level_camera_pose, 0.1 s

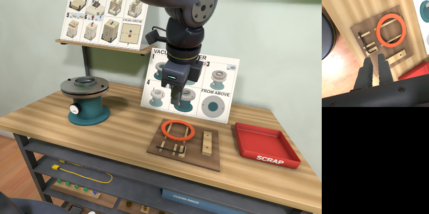R 57 184 393, 5 94 33, 37 -32 87, 13. Base. Camera 405, 4 48 88, 100 -8 0
R514546348505594533537468587013 B500500500

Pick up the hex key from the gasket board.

R517547348508595531526468591013
